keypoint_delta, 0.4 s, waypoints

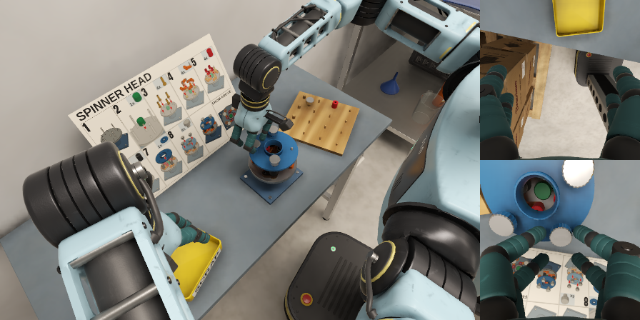R 0 574 452, -6 100 4, -55 0 -83, 28, tips 18 -23 131, 19 22 131, -19 22 131, -19 -22 131. L -127 423 110, 0 100 0, 57 0 82, 112, tips 19 66 131, 19 -66 131, -19 -66 131, -19 66 131. Base. Camera 739, -4 82 56, 100 5 0

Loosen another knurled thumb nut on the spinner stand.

R500501499538499461505499558t500501500i500500500m500500500r500500500 L500500500 B500500500
